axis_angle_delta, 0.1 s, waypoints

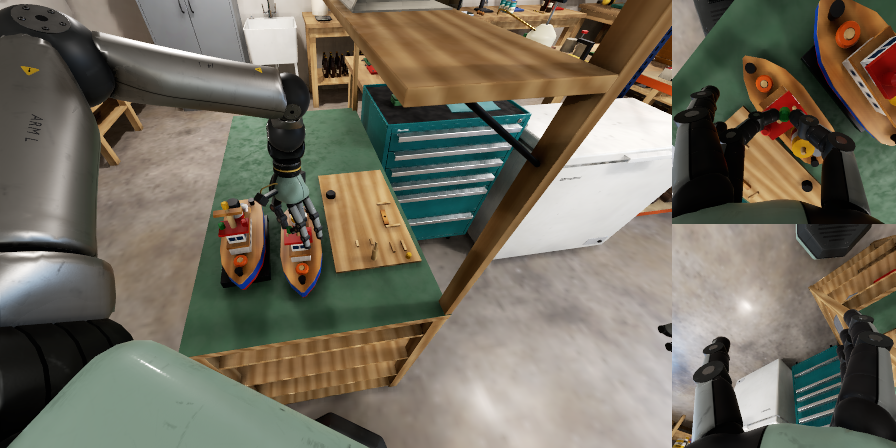R 379 -395 1180, 0 1 -100, 0 100 1, 126, tips 0 -75 145, 23 74 147, 0 74 147, -23 74 147. L 495 301 1023, -22 0 -98, 24 97 -6, 10, tips 0 15 145, 23 -78 145, 0 -13 146, -23 -78 145. Base. Head 22 47. Camera 128 29 1512, 63 25 -74, 37 -93 0

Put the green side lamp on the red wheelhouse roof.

right position: 0.0 -0.1 -0.1; rotation: -0.94 0.26 -0.23 0.4; index: 0.0 0.0 0.0; middle: 0.0 0.0 0.0; ring: 0.0 0.0 0.0
left position: 0.4 1.0 -0.3; rotation: 0.20 -0.04 -0.98 1.9; gripper: 0.0; thumb: 0.0 -0.7 -0.3; index: 0.0 0.0 0.0; middle: 0.0 1.0 -0.4; ring: 0.0 0.0 0.0
base: 0.0 0.0 0.0
